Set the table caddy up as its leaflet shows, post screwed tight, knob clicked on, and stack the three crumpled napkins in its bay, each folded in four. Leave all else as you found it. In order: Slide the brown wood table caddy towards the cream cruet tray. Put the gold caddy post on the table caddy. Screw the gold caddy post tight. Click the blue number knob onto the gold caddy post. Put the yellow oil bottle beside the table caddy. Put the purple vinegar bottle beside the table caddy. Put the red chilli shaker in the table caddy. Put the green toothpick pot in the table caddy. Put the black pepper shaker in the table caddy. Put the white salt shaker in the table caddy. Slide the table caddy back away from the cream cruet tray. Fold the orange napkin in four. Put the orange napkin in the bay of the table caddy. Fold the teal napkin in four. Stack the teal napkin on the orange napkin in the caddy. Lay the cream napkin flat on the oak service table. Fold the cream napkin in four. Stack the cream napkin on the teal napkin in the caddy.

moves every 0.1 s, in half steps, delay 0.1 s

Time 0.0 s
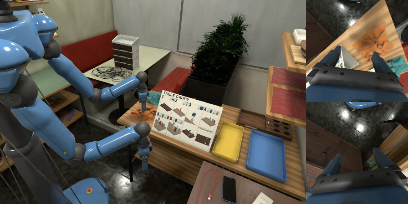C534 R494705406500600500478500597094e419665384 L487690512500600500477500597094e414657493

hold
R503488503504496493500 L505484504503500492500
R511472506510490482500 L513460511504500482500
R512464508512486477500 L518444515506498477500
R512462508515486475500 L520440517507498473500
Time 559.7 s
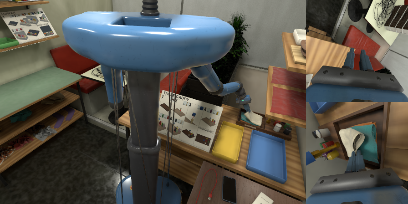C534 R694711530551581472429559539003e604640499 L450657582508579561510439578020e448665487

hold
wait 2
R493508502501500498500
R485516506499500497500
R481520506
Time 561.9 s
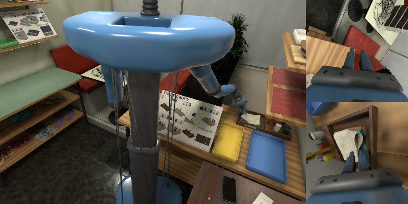C534 R688716532554579471431561538014e600643500 L450657582508579561510439578020e448665487

R489474513504500506500
R491472514504500508500
R495482509503500505500
hold
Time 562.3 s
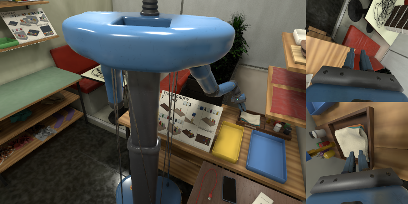C534 R686711535551582472428558539018e599644499 L450657582508579561510439578020e448665487

hold
hold
hold
R498466506501494503506 L500500500500500500540
R496434511503488505540 L500500500500500500540
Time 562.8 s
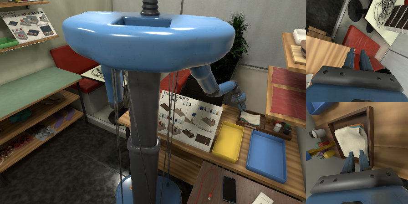C534 R686710535550582473428557539024e599644499 L450657582508579561510439578020e448665487

R492424510503486505540 L498500499500500500540
R491424508502486507532 L498498499500500500540
R490424505502486507500 L500498500500500500540
R492424504503486505500 L500500500500500500540
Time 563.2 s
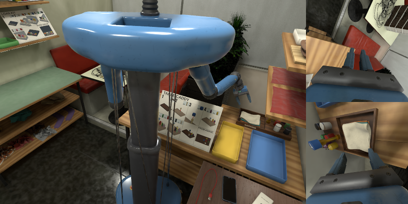C534 R685693537549585480421553532070e596647497 L450657582508579561510439578020e448665487

R489426501501486504500 L500500500500500500540
R484426499501484504500 L501500498500500500532
R479426495501484504500
R477428494501486504500
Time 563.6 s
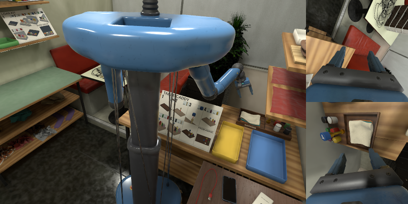C534 R682676538548587487416549523070e596648495 L450657582508579561510439578071e448665487

R473430493501486504500
R473436493501486504500
R485462495499490502500
R496488499
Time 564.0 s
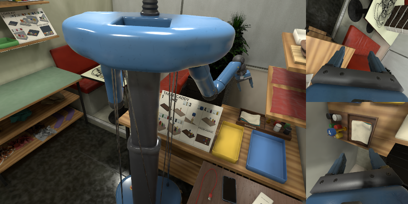C534 R676662536546588493413547514070e596648495 L450657582508579561510439578070e448665487

R500500500
hold
hold
hold
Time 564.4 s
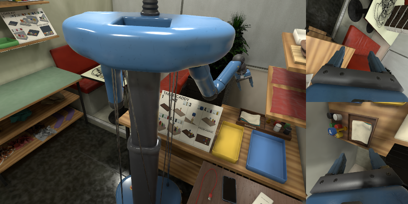C534 R676661536546588493413547513070e596648495 L450657582508579561510439578070e448665487

hold
hold
hold
hold
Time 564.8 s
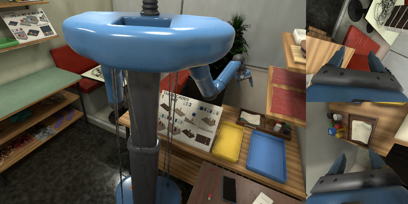C534 R676661536546588493413547513070e596648495 L450657582508579561510439578070e448665487

hold
hold
hold
hold
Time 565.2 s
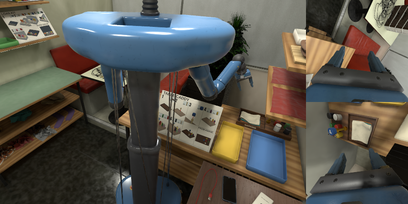C534 R676661536546588493413547513070e596648495 L450657582508579561510439578070e448665487

done
